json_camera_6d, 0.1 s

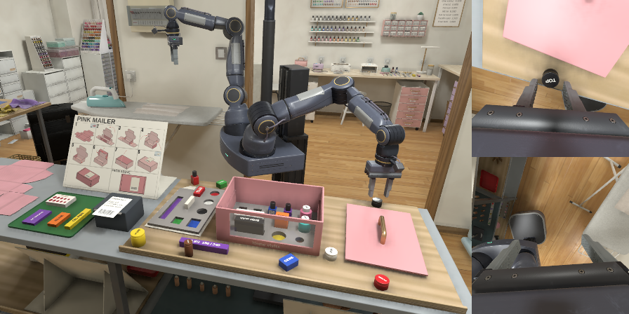R -312 -492 1686, 0 92 40, -27 -38 88, 110. L 515 131 1194, 0 92 40, -100 -1 2, 45. Base. Camera 655, 0 -92 -40
{"right": {"position": [-0.312, -0.492, 1.686], "rotation": [-0.962, 0.108, -0.250, -0.272, -0.382, 0.883], "gripper": 0.110}, "left": {"position": [0.515, 0.131, 1.194], "rotation": [-0.024, 0.401, -0.916, -1.000, -0.011, 0.022], "gripper": 0.045}, "base": [0.000, 0.000, 0.000]}

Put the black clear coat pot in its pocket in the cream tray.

{"right": {"position": [-0.312, -0.492, 1.686], "rotation": [-0.962, 0.109, -0.250, -0.272, -0.382, 0.883], "gripper": 0.110}, "left": {"position": [0.515, 0.133, 1.195], "rotation": [-0.024, 0.401, -0.916, -1.000, -0.012, 0.022], "gripper": 0.045}, "base": [0.000, 0.000, 0.000]}
